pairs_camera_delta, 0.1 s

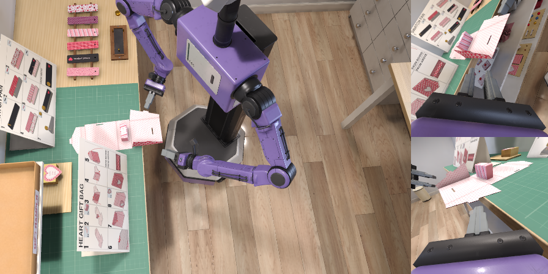R -281 -148 1802, -37 92 -10, -93 -37 5, 0. L -176 70 1691, -86 -26 43, 45 -2 89, 24. Base. Camera 1638, 9 -35 -93

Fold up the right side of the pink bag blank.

R: position x=+1 y=+0 z=+1 rotation rx=-0.1 ry=+0.1 rz=+0.0 | L: position x=+12 y=-11 z=+9 rotation rx=-4.6 ry=-8.1 rz=+9.1 | base forward=+0 left=+0 turn_left=+0.0
